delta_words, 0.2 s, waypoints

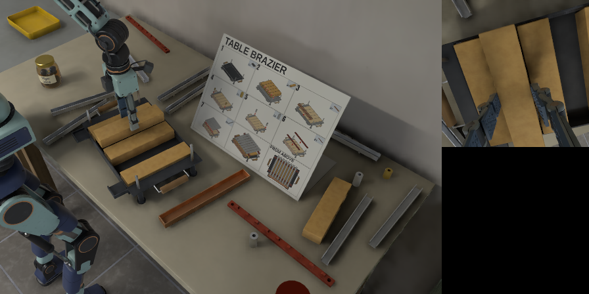R -272 852 932, 0 100 0, 58 1 -81, 53. Base. Camera 963, 0 72 69, 100 -1 0

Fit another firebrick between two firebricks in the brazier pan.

R down 6 tipaway 0 close 11 B500500500
